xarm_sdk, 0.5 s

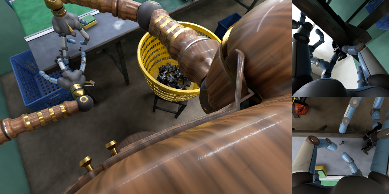R 799 -49 784, 0 0 -100, 69 72 0, 27, tips 0 -26 163, 146 0 157, 0 21 163, -146 0 157. L 732 73 764, 100 0 0, 0 0 -100, 18, tips 0 19 177, 116 0 177, 0 -18 178, -116 0 177. Camera 87 -33 1379, 34 -23 -91, -56 -83 0
right.set_servo_cartesian([798.9, -48.5, 784.4, -180.0, 0.2, 136.1])
right.set_gripper_position(119)
right.move_thumb(0.0, -26.4, 163.2)
right.move_index(146.3, 0.0, 157.3)
right.move_middle(0.0, 20.7, 163.1)
right.move_ring(-146.5, 0.0, 157.0)
left.set_servo_cartesian([732.3, 73.5, 763.6, -90.0, 0.1, -90.1])
left.set_gripper_position(79)
left.move_thumb(0.0, 19.4, 177.4)
left.move_index(115.8, -0.1, 177.2)
left.move_middle(0.0, -18.4, 178.4)
left.move_ring(-115.6, -0.2, 176.9)

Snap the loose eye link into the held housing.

right.set_servo_cartesian([798.9, -48.6, 784.3, -179.9, 0.2, 136.1])
right.set_gripper_position(58)
right.move_thumb(0.0, -20.3, 161.8)
right.move_index(145.3, 0.0, 157.3)
right.move_middle(0.0, 17.7, 161.8)
right.move_ring(-145.4, 0.0, 158.1)
left.set_servo_cartesian([732.5, 73.5, 763.1, -90.0, 0.0, -90.1])
left.set_gripper_position(16)
left.move_thumb(0.0, -1.9, 164.0)
left.move_index(115.7, -0.1, 177.3)
left.move_middle(0.0, 16.1, 154.1)
left.move_ring(-115.2, -0.3, 177.1)
